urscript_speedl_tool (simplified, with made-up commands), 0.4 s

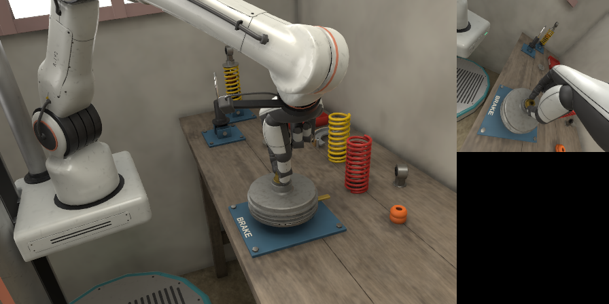R 61 375 617, 0 100 4, -6 -4 100, 5, tips 16 50 175, 23 87 176, 9 64 88, -14 60 80, -31 60 72. Base. Camera 497, -5 46 89, 99 11 0

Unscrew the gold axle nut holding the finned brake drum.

speedl(in_tool([-0.005, 0.003, 0.000, -0.01, 0.00, 0.00]), a=5)
rq_move(255)
set_thumb([-0.003, -0.017, 0.006])
set_index([-0.002, 0.011, 0.003])
set_middle([0.000, 0.000, 0.000])
set_ring([0.000, 0.000, 0.000])
set_little([-0.004, 0.000, 0.000])
set_base([0.000, 0.000, 0.000])
